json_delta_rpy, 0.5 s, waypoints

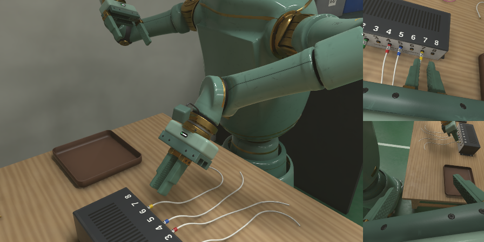R 419 -126 252, -7 77 -63, 90 33 29, 110. L 564 315 73, 70 11 -70, 15 -99 0, 15. Camera 777 751 464, -45 -76 -46, -86 51 0

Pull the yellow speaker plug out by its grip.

{"right": {"position": {"x": 0.0, "y": -0.1, "z": 0.0}}, "left": {"position": {"x": 27.1, "y": 9.1, "z": -27.0}, "rotation": {"roll": 0.1, "pitch": -0.6, "yaw": 0.0}}}
